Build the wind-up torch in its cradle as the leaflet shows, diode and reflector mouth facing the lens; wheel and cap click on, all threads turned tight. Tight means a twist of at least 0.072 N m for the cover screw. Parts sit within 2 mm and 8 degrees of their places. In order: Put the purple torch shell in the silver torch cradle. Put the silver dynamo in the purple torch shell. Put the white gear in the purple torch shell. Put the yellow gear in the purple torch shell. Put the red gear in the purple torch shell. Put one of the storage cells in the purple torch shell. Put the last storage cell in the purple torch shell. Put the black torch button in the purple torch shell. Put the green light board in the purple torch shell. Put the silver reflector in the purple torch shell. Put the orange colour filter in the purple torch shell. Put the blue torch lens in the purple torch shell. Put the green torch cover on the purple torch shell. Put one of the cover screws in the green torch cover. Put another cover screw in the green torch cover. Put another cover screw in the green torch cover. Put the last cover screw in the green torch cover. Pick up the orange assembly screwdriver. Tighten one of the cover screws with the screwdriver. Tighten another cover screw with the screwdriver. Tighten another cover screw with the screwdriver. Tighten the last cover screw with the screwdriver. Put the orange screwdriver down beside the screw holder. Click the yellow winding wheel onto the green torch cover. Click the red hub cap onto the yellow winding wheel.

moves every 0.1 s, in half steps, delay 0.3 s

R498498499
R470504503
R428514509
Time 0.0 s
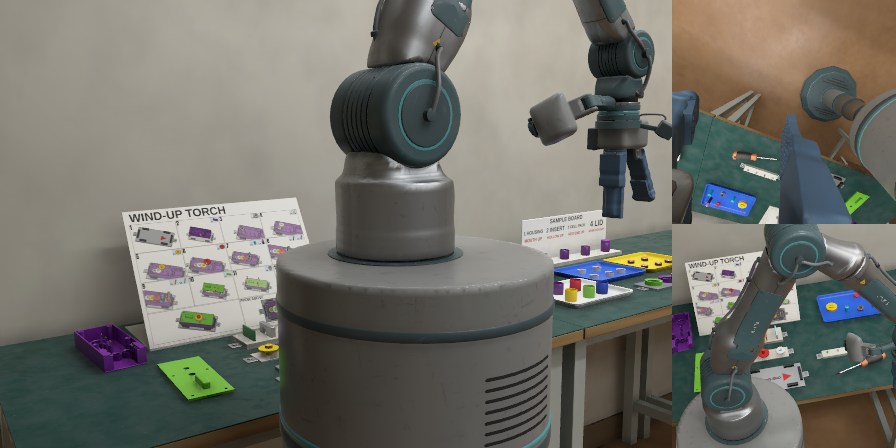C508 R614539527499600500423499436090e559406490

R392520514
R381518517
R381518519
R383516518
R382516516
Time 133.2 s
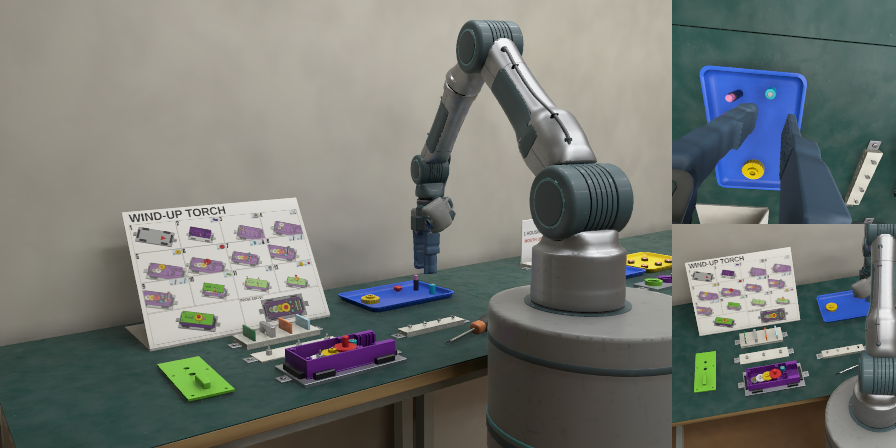C508 R557593665500600499534499406034e579461598

hold
hold
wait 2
R497498495
hold
hold
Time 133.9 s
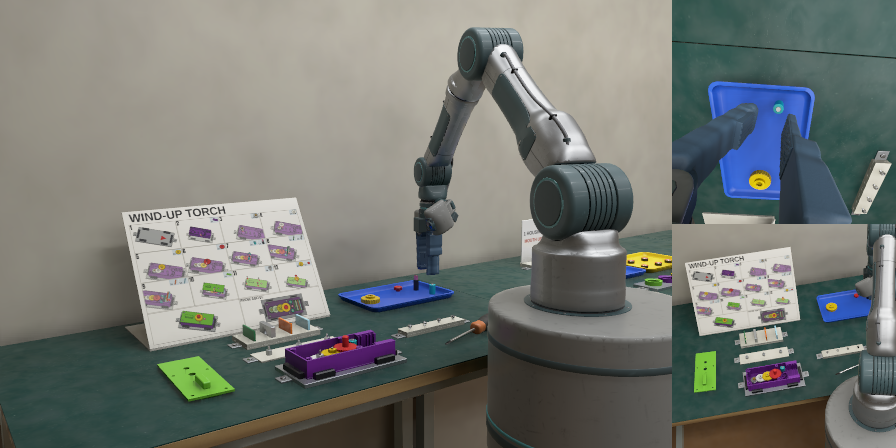C508 R559594668499600500533500406034e580464601

hold
R500514498502500500490
R500532498
R500540498
R498534500
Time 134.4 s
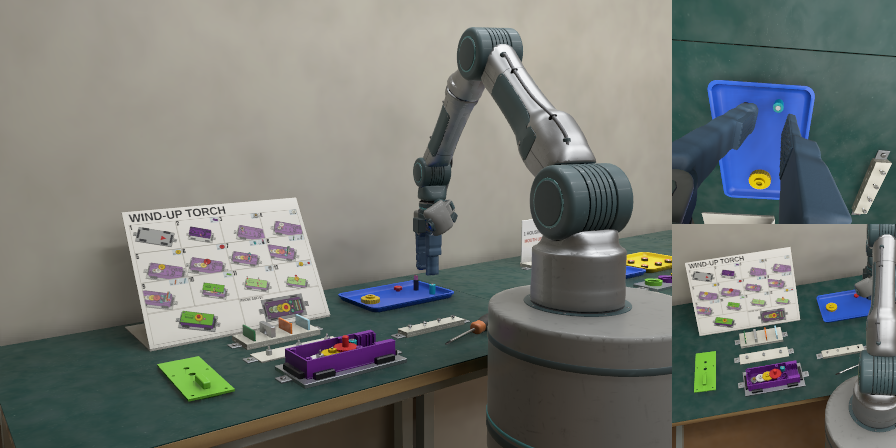C508 R558594668499600500533500406034e580464601

R499526502500500500500
R499520502
R498510500
hold
R500498498
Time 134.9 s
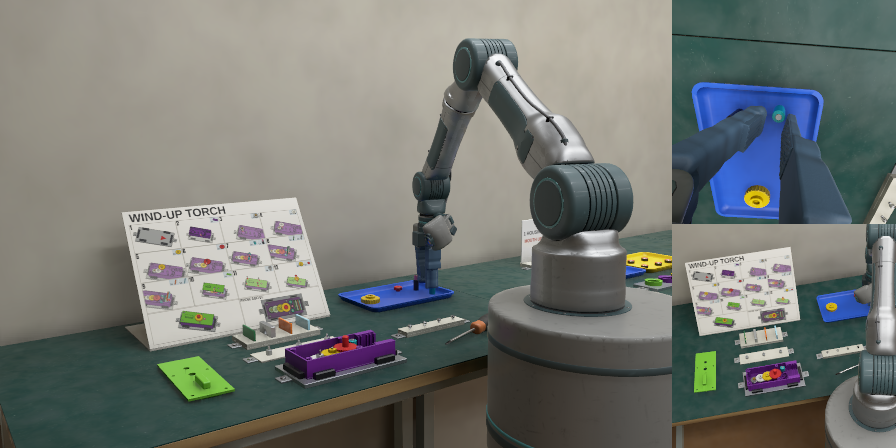C508 R558603669500600500533500406024e578469605

hold
R500498498500500500487
hold
hold
hold
R501494498
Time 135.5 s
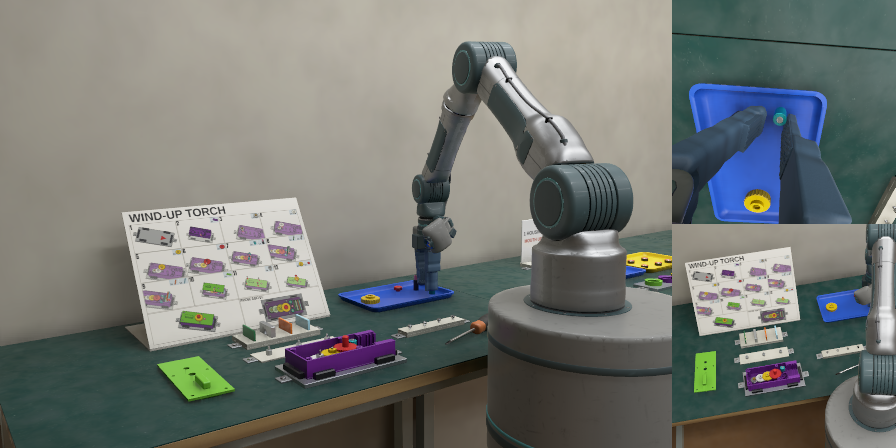C508 R558604669500600500533500406024e578471606

R501482498
R498468492500504500496
R486462460500530500500
R473462424500556500500
R465466397500574500500
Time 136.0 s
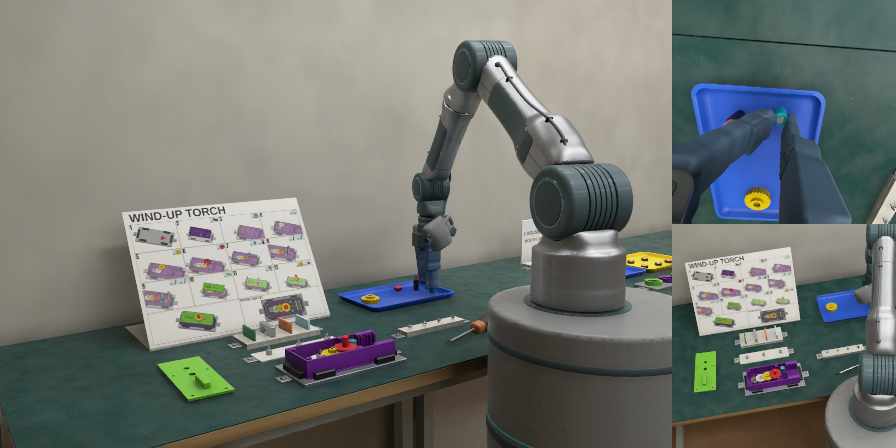C508 R558603669500600500533500406014e578470606

R461468390500578500500
R461474390498580500500
R461476390499582502500
R461478390499582502500
R459478389499582502500
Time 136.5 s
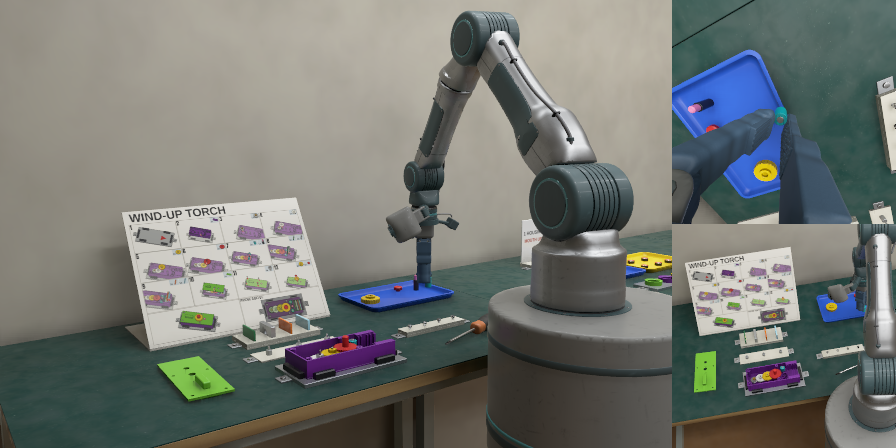C508 R551594648501600501480501402014e575458593

R457482389498580500500
R455484390498580500500
R455486390498582500500
R455486390500582502500
R455488390500582502500
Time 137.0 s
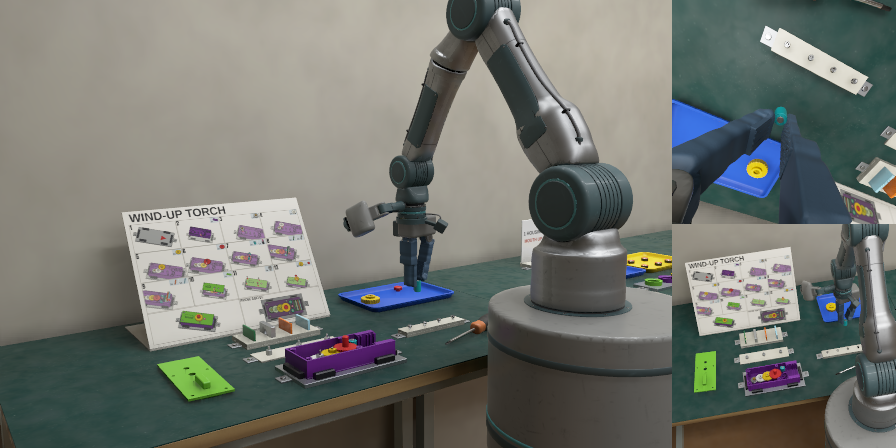C508 R541590620501600500420501440014e571448577

R455490390499580502500
R453494392499582502500
R453498392499582502500
R453500390498582500500
R455504390496580501500
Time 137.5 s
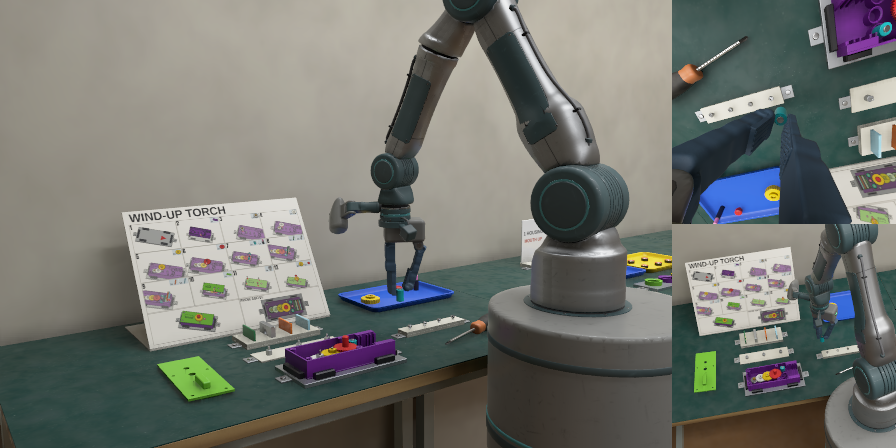C508 R529587593501600501400501507014e567442561

R455508390499582502500
R460514393499580502500
R467522399498574500500
R475526413496564501500
R487518448496542501500
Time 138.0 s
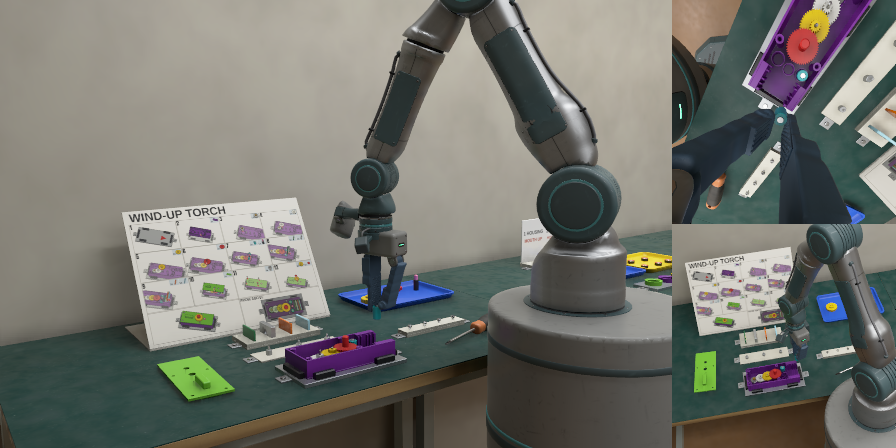C508 R518589565501600501430500572014e560441548

R495506481
hold
hold
hold
R502498500
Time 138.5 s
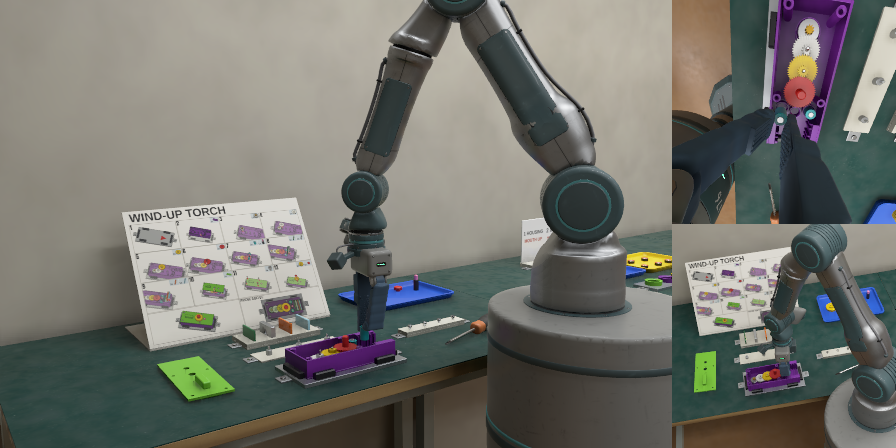C508 R514593551500600499461501592014e554443541

R504498501
hold
hold
hold
hold
R504498501502500500500
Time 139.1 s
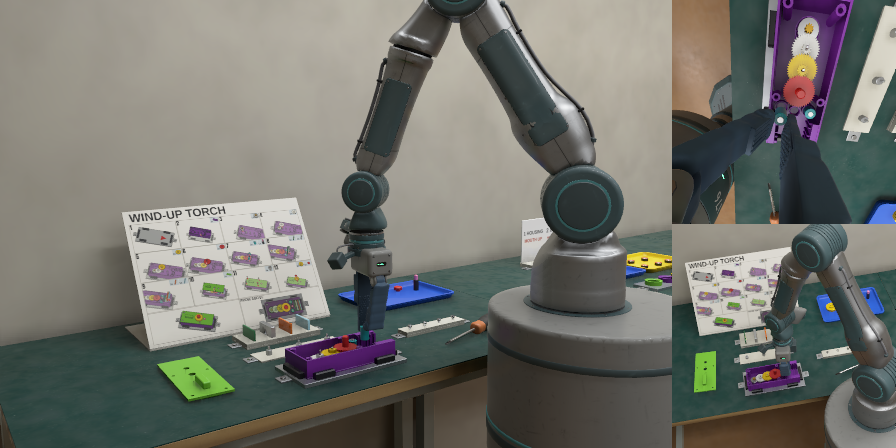C508 R514593551500600499461501592014e553443541

R505500503
R504504501502500500500
R504506499
R502508500
R502508500
R502508501
R502506500
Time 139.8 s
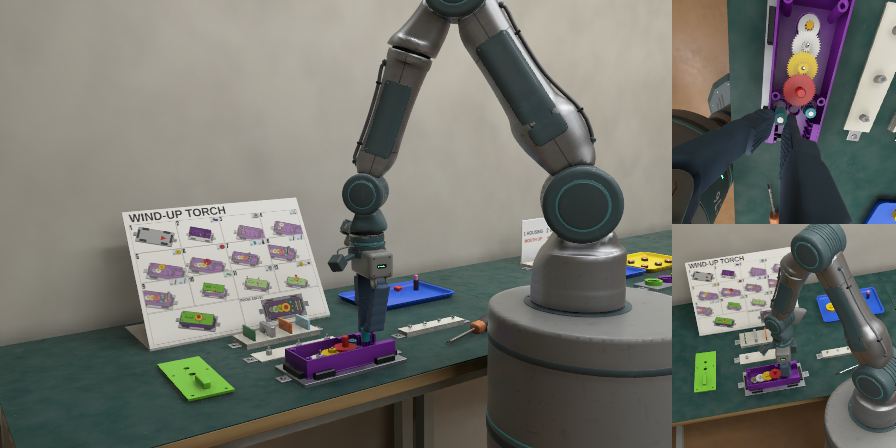C508 R514594551501600500461500592014e553443541

R504506499
R504506499
R502508500
R502508500
R502508500
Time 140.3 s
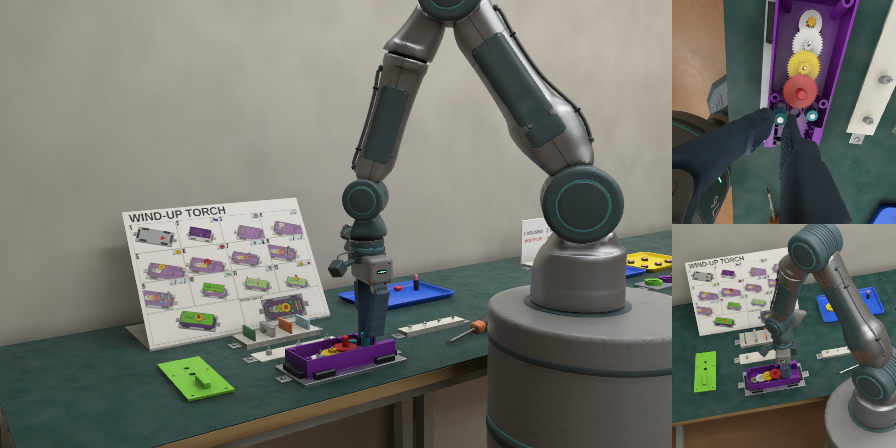C508 R514596551501600501461500592014e550445542

R502506500
R502506500
R502506500
R502504501
hold
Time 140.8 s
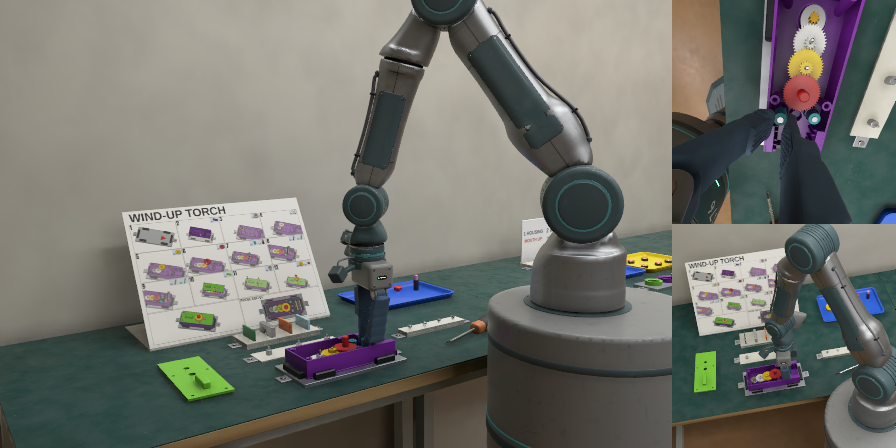C508 R514599551501600500461500592014e548446542

hold
hold
R504496499
hold
hold
R502498500
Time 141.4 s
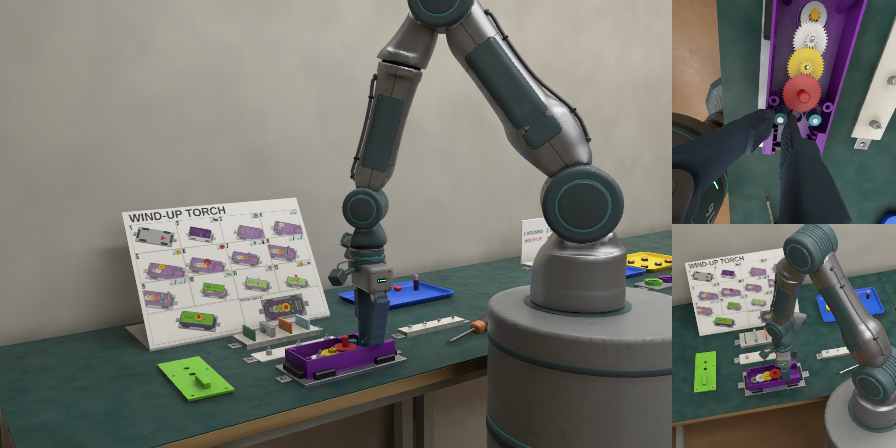C508 R514600551501600500461500592014e547447543

hold
R502498500500500500510
R502498500500500500504
hold
R502500500
R500496502
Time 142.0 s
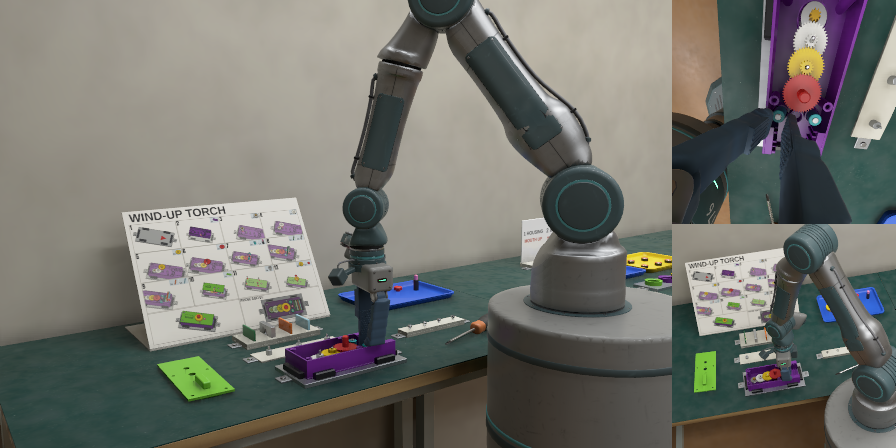C508 R514600551501600500461500592020e547447543

R502480501
R504464499
R504470499
hold
hold
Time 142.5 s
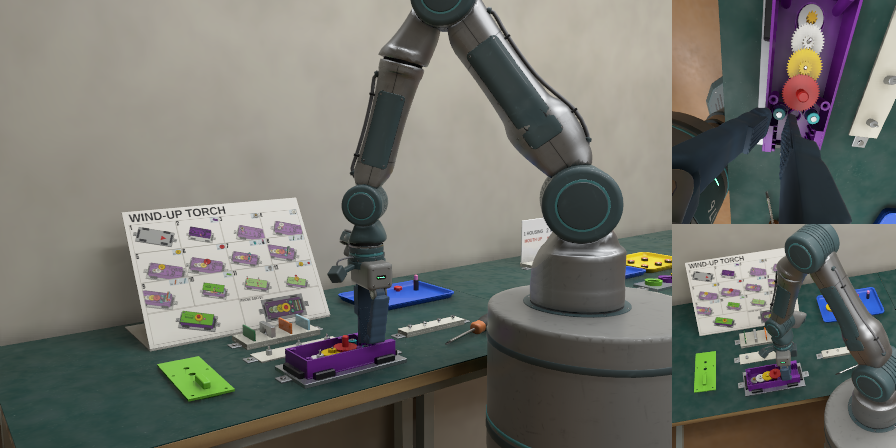C508 R514598551501600500461500592018e548446542

hold
hold
R511484530500488500515
R519474563500474500500
R528474592500464502500
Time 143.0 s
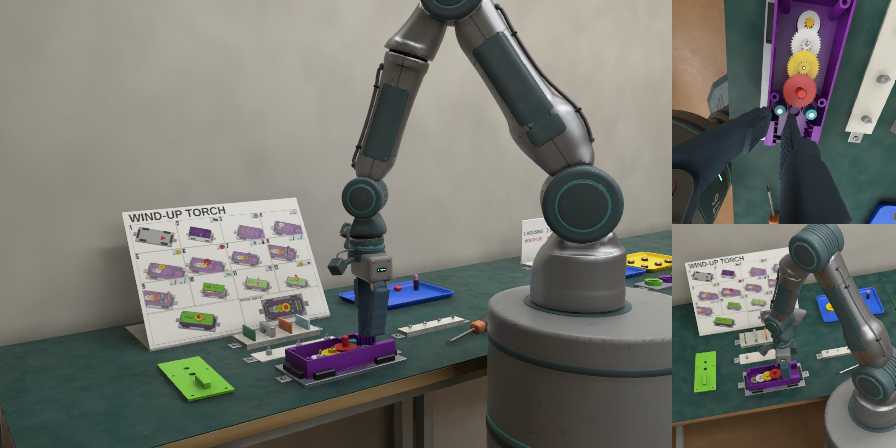C508 R514595551501600500461500592018e551444541

R533482603500460500500
R533488609500460500500
R533490611502460500500
R533492611502458500500
R533492611502458500500
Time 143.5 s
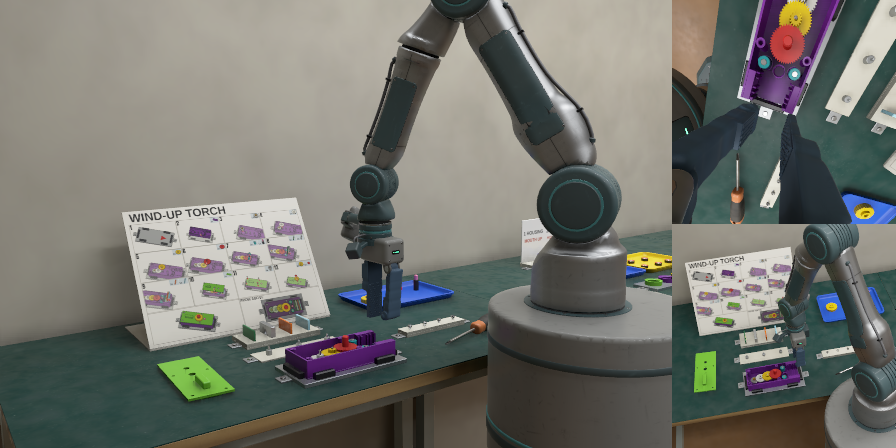C508 R519591570501600500439501579033e558442549

R533494609502458500500
R535494609502460500500
R535496609502460500500
R533496611502458500500
R533498609502458500500
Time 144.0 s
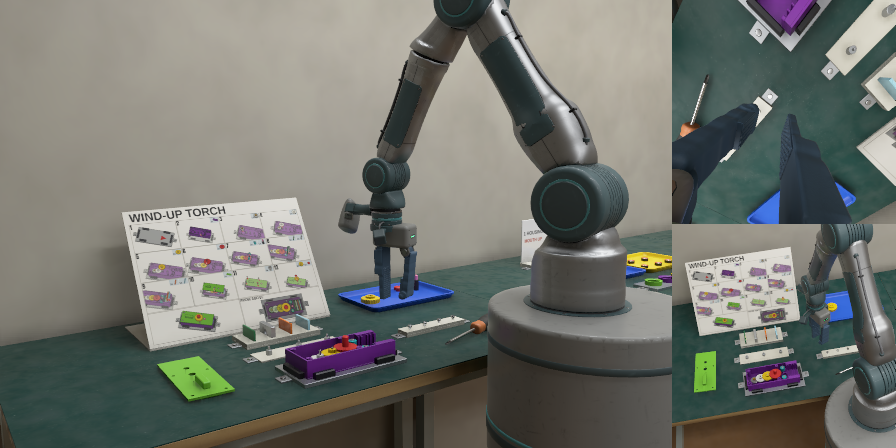C508 R527590598500600499415501552033e563444563

R533498609502458500500
R533498609502460500500
R533500609502460500500
R532500607502458500500
R532500607500458500500
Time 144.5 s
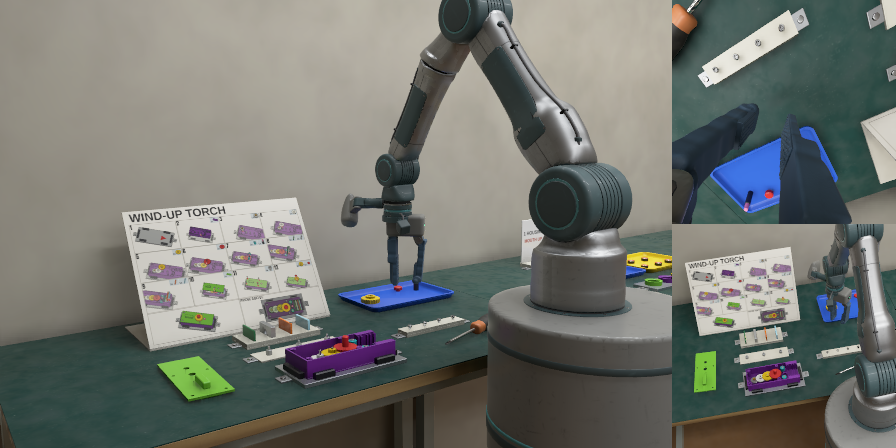C508 R535589626500600499402500518033e568449577

R530500608500460500500
R530504608502460500500
R530506606502458500500
R531506604502460501500
R529512594502464501500
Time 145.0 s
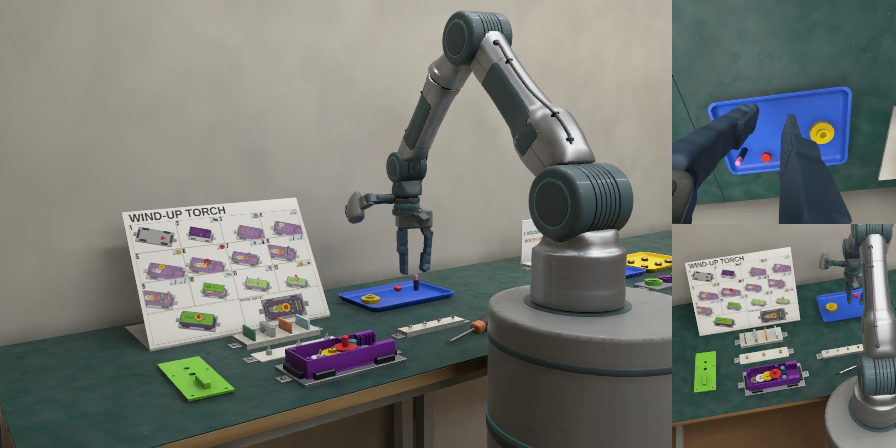C508 R542590655500600498402500482033e571458592

R522516575502470500500
R512512542502482500500
R503502514502492500500
hold
hold
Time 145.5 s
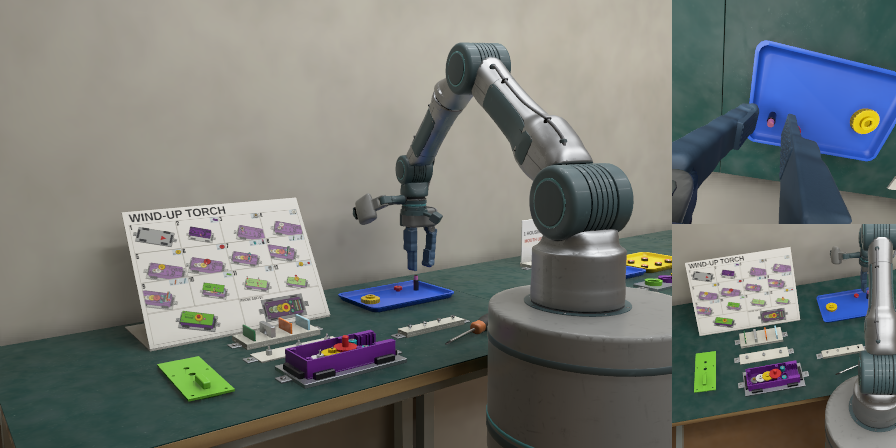C508 R549593678500600499412499452033e575471606

hold
hold
hold
R497496497
hold
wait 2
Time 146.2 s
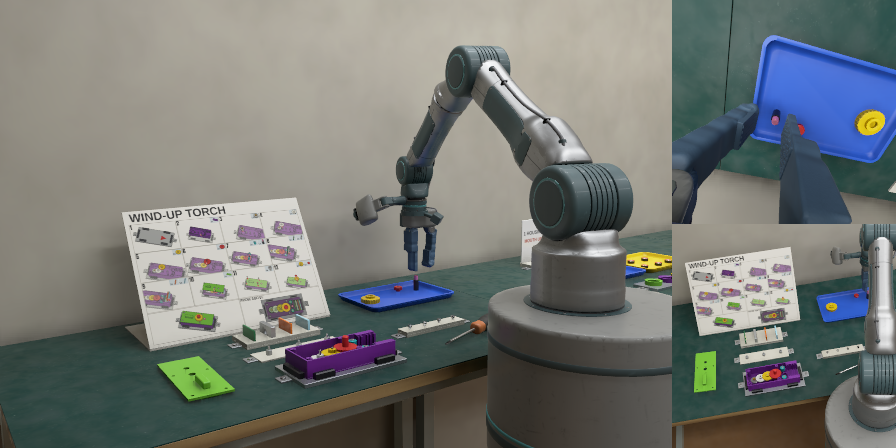C508 R549594679500600499413500451033e575473607

R501514498500500500490
R503532497
R504542499
R504536499
R504528499
R504520499
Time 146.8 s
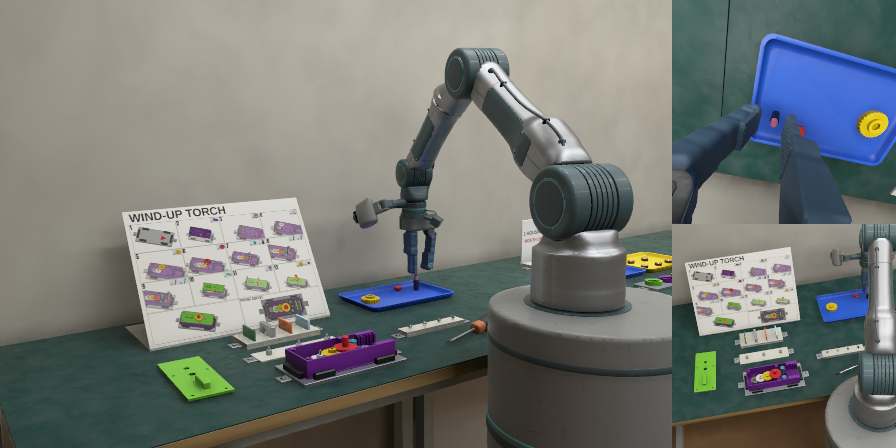C508 R549597679500600499413500451022e575474608

R504510501
hold
hold
R499496496
hold
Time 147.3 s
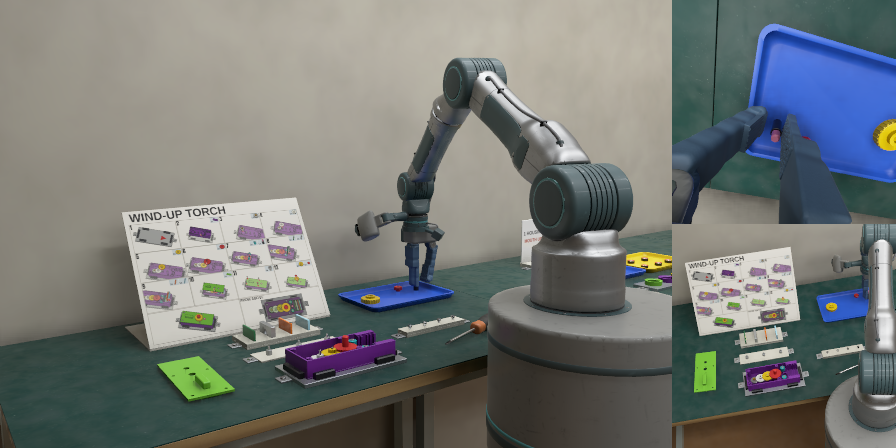C508 R550604680500600499413500451023e574478610

hold
R500496498502500500487
hold
hold
hold
hold
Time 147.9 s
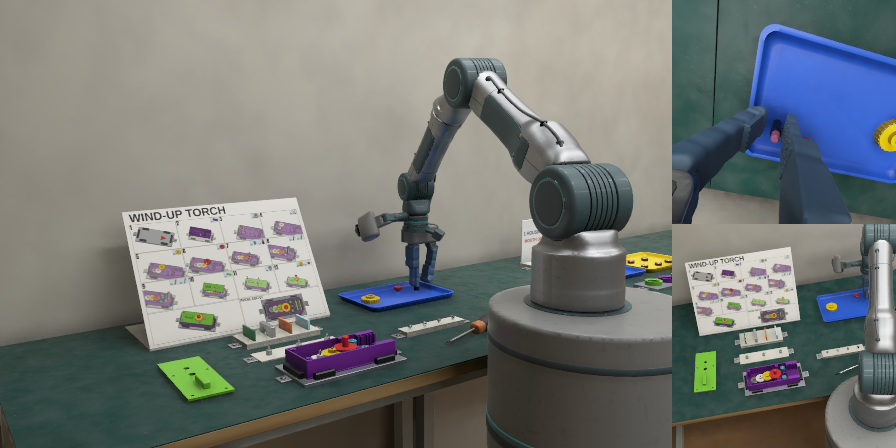C508 R550604680500600500413500451023e574478610

hold
R500490498500500500497
R500476498
R495462479500490500500
R485454448500468500500
R474458418500450500500
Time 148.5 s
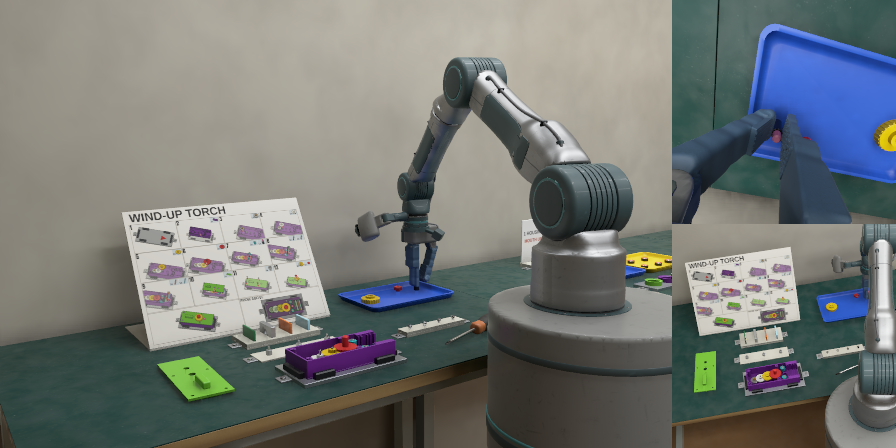C508 R550604680500600500413500451012e574478610

R470466402500442500500
R468476395498440500500
R468482393498440500500
R465484391500440500500
R465486391500440500500
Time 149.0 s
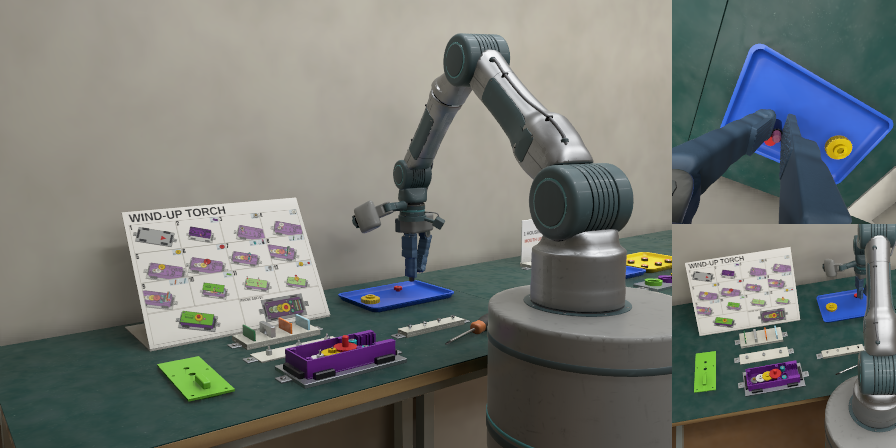C508 R546595666500600500431500427012e573466600

R465488391498440499500
R468490393498440499500
R468492393498440500500
R468492393498440500500
R465492391498440500500
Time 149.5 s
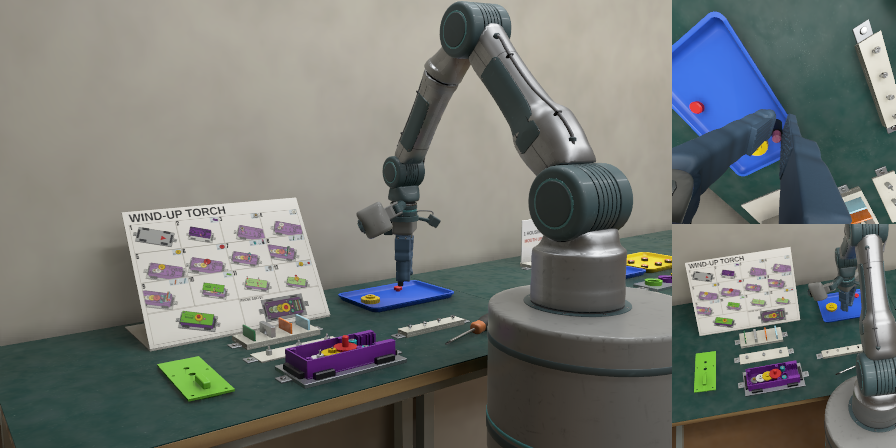C508 R538591639500600501478501402012e569454585

R465492391498440500500
R467494391498440500500
R468496393498440500500
R466496393498440500500
R466498393498440500500
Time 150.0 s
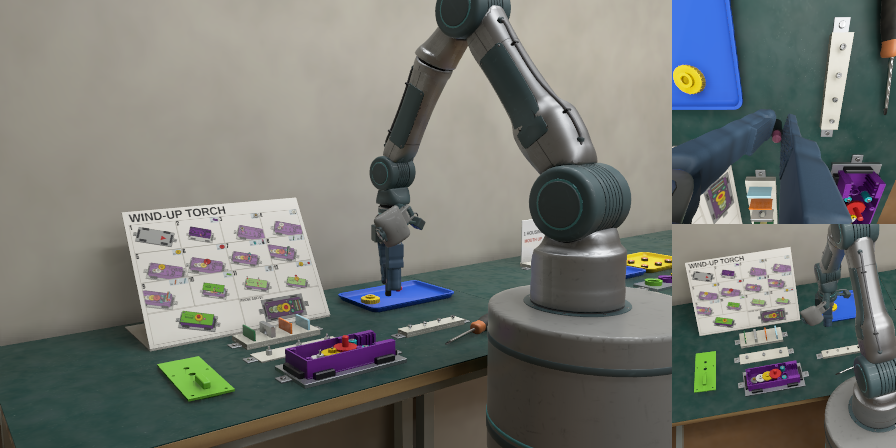C508 R529590612500600500531500405012e565447571

R468498393498440500500
R468500393498440500500
R468502393498440500500
R466504393498440500500
R469508398498444500500
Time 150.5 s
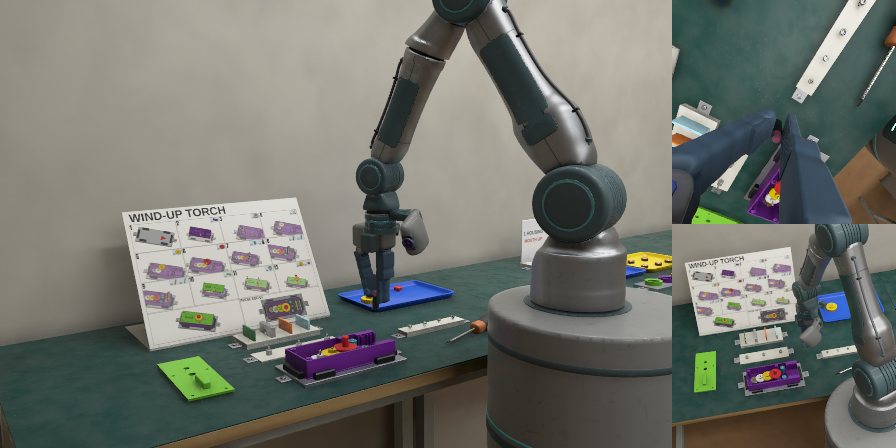C508 R521589584500600500576500435012e561443557

R473512412498450500500
R481514439498464500500
R491508471498482500500
hold
hold
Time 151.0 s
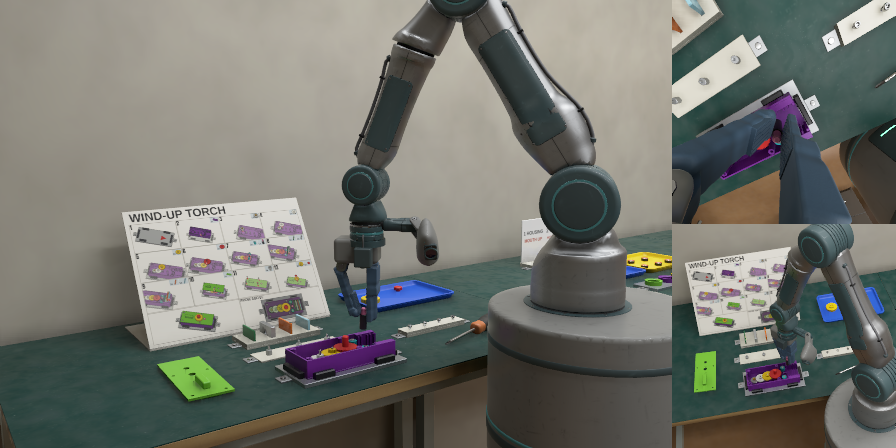C508 R514591559500600500598500480012e555442544

hold
hold
hold
R504498501
hold
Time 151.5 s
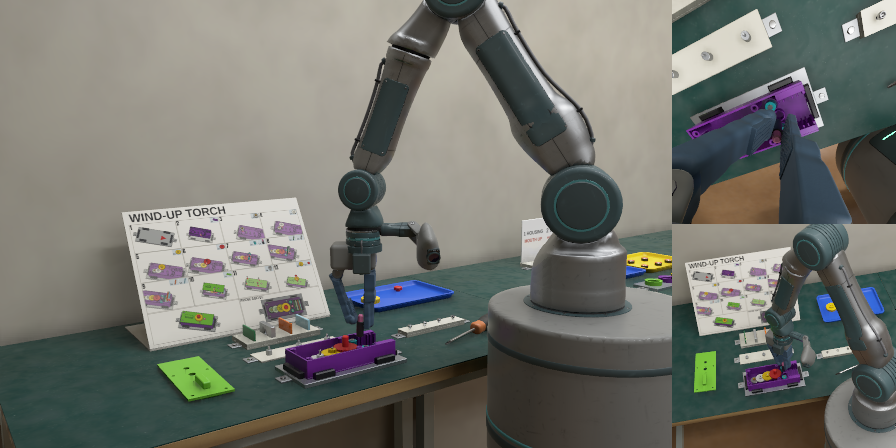C508 R512593555500600500599500487012e553443543

hold
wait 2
R504498501501500498500
R504500501
R502506501
R502508501
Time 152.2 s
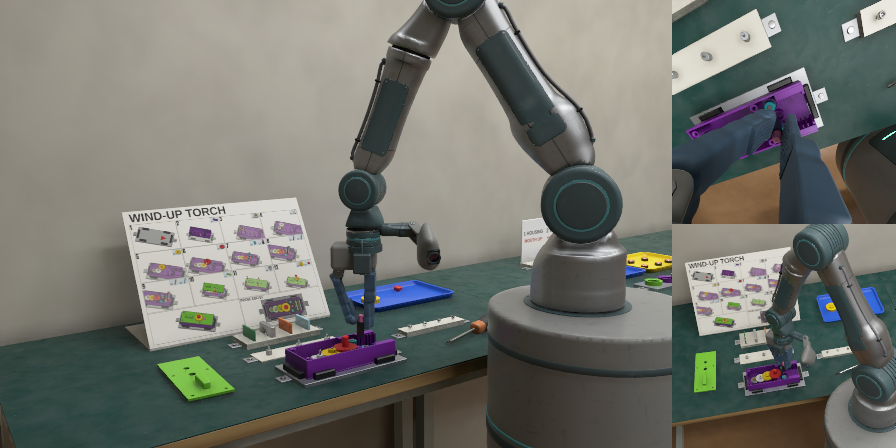C508 R512593555500600500599500487012e553443543

R502508500
R502508500
R502508500
R504508499
R504508499
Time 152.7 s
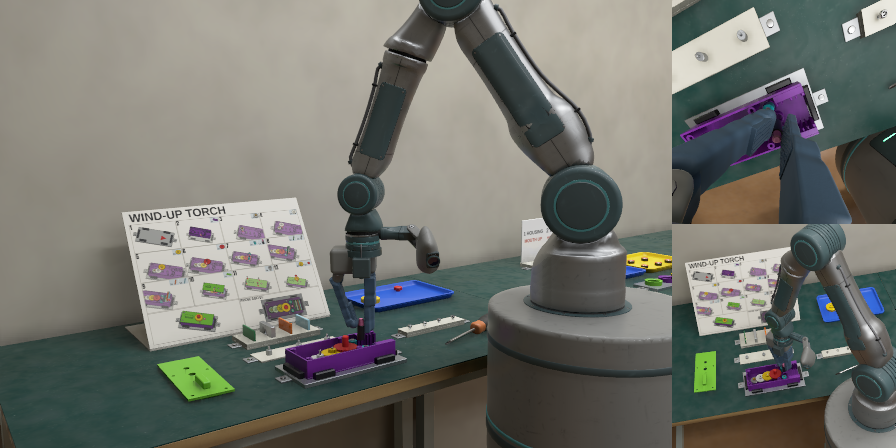C508 R513595556501600500599499487012e552444544

R504508499
R502508500
R502508500
R502508500
R502508501
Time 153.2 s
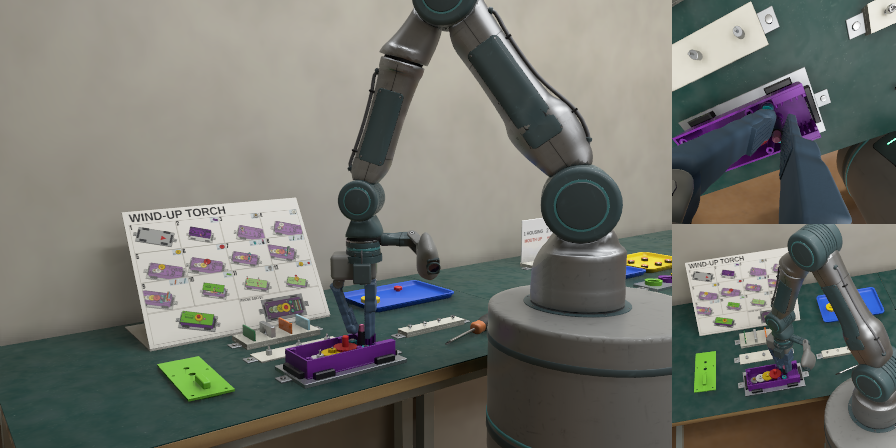C508 R513597556501600500599499487012e549446544

R502508501
R502506500
hold
hold
hold
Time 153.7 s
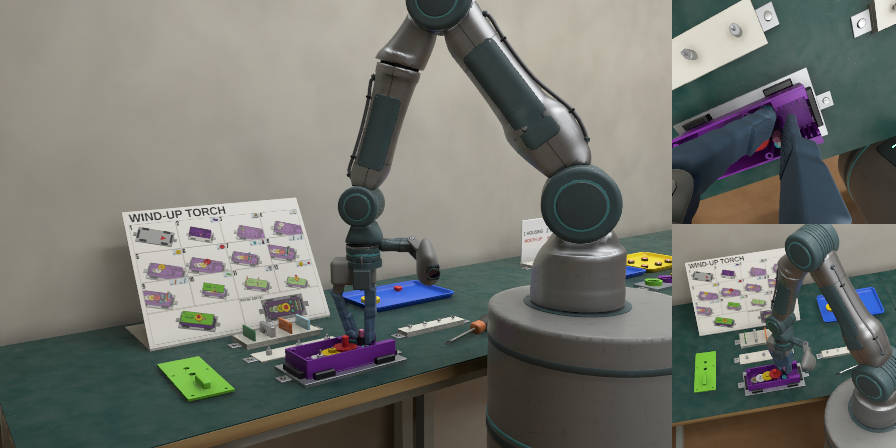C508 R513600556502600500599499487012e547447545

hold
R502498500500500500504
hold
hold
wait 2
R504496501
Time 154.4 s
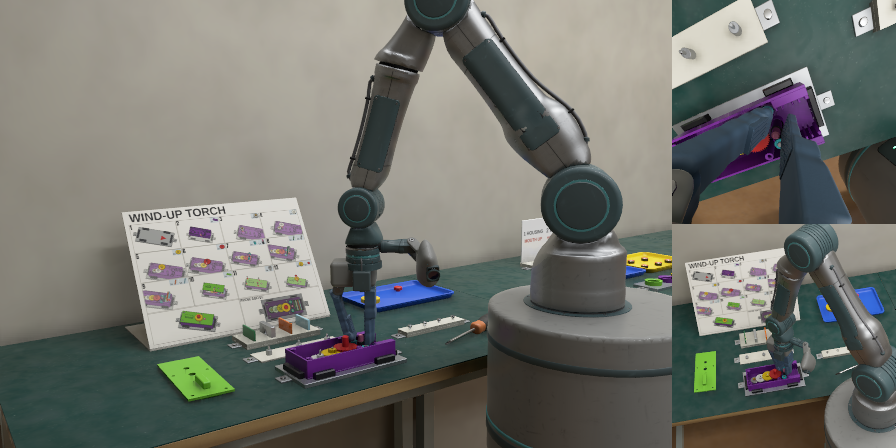C508 R513600555502600500599498487017e546448545

R504492501
R504476499
R502464500
R502470500
R502486500
